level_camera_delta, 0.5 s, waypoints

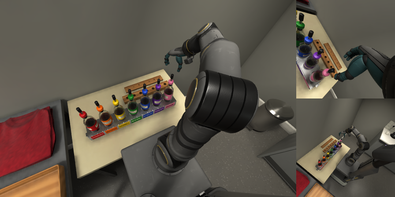R 118 420 476, 0 100 0, -71 0 70, 57, tips 12 3 104, 18 73 105, 4 72 105. Base. Camera 734, 0 83 56, 100 0 0

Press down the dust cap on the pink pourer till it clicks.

R546478453500500500499t500501500i500500500m500500500 B500500500
